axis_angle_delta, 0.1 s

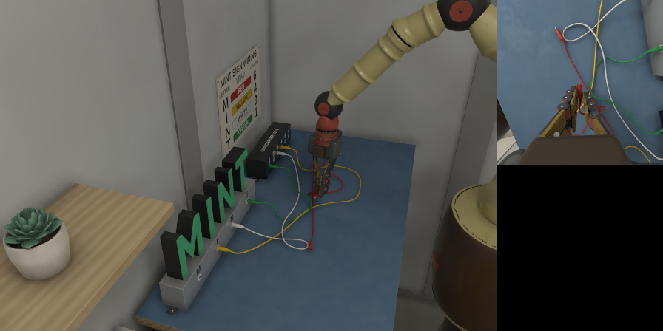R 553 -117 101, 5 10 -99, 90 -43 0, 10. Base. Camera 571 1056 909, 15 -84 -52, -99 -15 -4

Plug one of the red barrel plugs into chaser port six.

position: 0.3 -5.5 0.7; rotation: -0.06 0.00 -1.00 8.7; gripper: 0.0
base: 0.0 0.0 0.0
